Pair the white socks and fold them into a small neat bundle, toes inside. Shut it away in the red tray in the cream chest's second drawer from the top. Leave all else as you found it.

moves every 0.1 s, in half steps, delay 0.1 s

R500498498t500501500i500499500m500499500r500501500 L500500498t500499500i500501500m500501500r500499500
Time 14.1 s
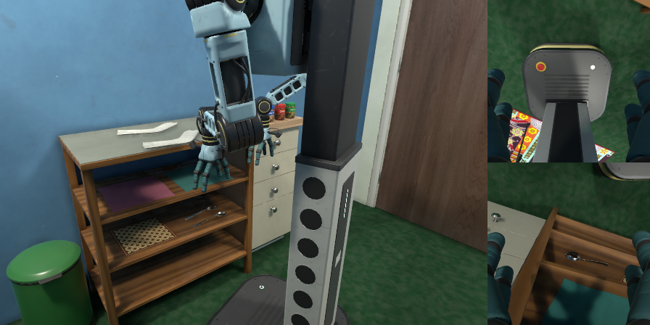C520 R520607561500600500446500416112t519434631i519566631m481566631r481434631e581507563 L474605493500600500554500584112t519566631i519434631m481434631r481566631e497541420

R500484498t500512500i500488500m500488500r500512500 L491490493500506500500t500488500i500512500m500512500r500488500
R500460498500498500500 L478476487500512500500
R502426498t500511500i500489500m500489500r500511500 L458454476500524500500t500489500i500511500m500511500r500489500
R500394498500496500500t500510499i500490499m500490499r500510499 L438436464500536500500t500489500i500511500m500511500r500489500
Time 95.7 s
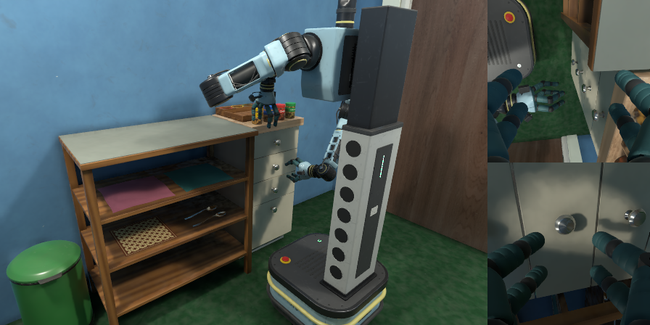C520 R561641611440525576515597480042t519471631i519529631m481530631r481470631e624566603 L523573581497599514439487578084t518550631i519450631m481450631r481550631e477533516

hold
hold
hold
hold
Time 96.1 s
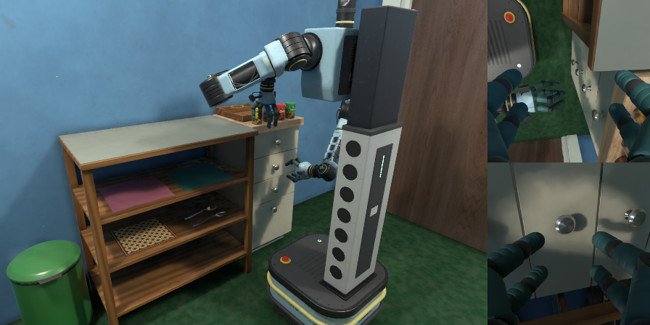C520 R561641611440525576515597480042t519471631i519529631m481530631r481471631e624566603 L523572581497599514439487578084t518550631i519450631m481450631r481550631e477533516

hold
hold
hold
hold
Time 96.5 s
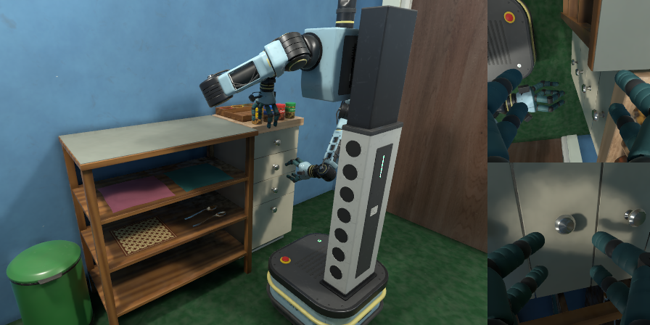C520 R561641611440525576515597480042t519471631i519529631m481530631r481471631e624566603 L523572581497599514439487578084t518550631i519450631m481450631r481550631e477533516

done
